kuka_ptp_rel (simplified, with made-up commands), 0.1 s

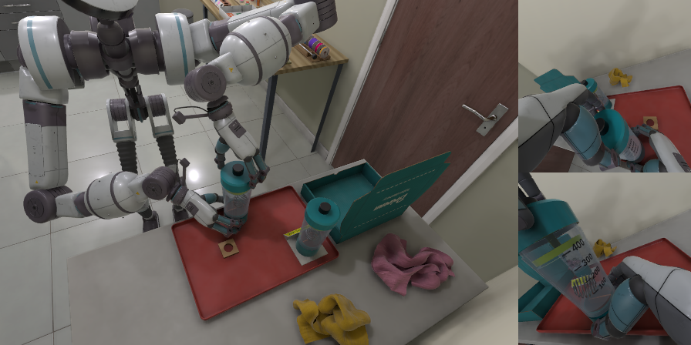R joints 64 17 -56 117 18 -54 93, 614 261 39, -3 87 -49, 100 4 1, 71, tips 21 10 153, 30 101 155, 6 101 155. L joints -12 125 53 132 76 -89 109, 609 266 231, -1 1 -100, -77 -64 0, 89, tips 22 -3 153, 30 -113 154, 6 -113 154. Torso joints 384. Base. Camera 1112 94 824, -61 29 -74, 33 94 9

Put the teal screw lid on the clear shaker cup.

R: GRIP(56.1)
L: PTP_REL {A1 0.57, A2 -3.32, A3 -0.27, A4 0.13, A5 -0.04, A6 5.66, A7 -11.37}
L: GRIP(73.8)
